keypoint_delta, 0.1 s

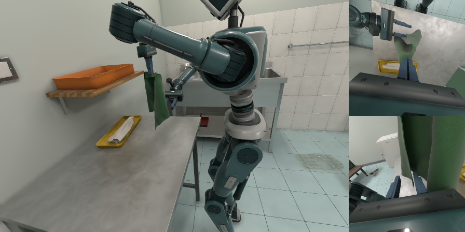R -63 320 809, -28 31 -91, -96 -1 29, 34. L -130 128 815, 0 100 1, -29 1 -96, 2. Base. Camera 1330, -4 42 91, 99 10 0

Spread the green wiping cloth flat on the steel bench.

R499501501494498501509498496 L500500500501500504499500496 B500500500
